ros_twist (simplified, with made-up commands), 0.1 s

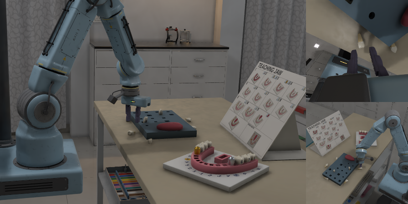R 387 168 63, 1 0 -100, 73 -68 0, 28. Base. Camera 41 -1372 494, 26 94 -23, 96 -26 3

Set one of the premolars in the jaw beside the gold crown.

twist: {linear: {x: -0.004, y: 0.002, z: -0.012}, angular: {x: 0.00, y: 0.00, z: 0.00}}
gripper: {position: 0.028}
cmd_vel: {linear: {x: 0.000, y: 0.000}, angular: {z: 0.00}}
